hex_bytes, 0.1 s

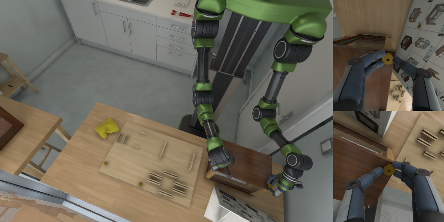R 351 971 274, 0 100 0, -98 0 -18, 20, tips 0 -21 144, 12 16 146, -12 17 146. L 626 971 175, 0 100 0, -34 0 -94, 16, tips 0 18 143, 12 -15 145, -12 -16 145. Base. Camera 2038, 5 83 55, 100 -6 0

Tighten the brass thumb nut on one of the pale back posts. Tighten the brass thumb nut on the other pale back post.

8018088037FB800A95FF280081F7E98007E17EE8007DA7F880280280480F7FFA9AFE0800800800800800800800800800800800800
